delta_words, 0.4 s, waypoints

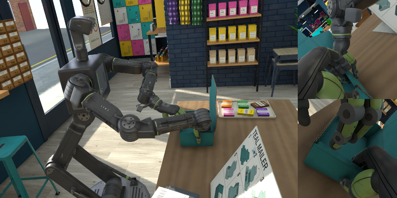R 162 670 975, 0 100 6, 18 -5 98, 4, tips 16 42 122, 20 60 126, 4 61 125, -12 62 121, -27 64 109. L 70 594 992, 35 91 -21, -79 41 46, 45, tips 15 -17 125, 21 -77 126, 4 -77 126, -12 -78 121, -27 -79 109. Base. Camera 1523, -5 40 92, 99 12 0

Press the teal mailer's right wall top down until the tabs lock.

R down 2 near 1 tipaway 0 close 4t504527485i500484494m500493497r500497499l500498500 L right 1 down 13 near 9 tipaway 0 close 1t500500500l500500500 B500500500
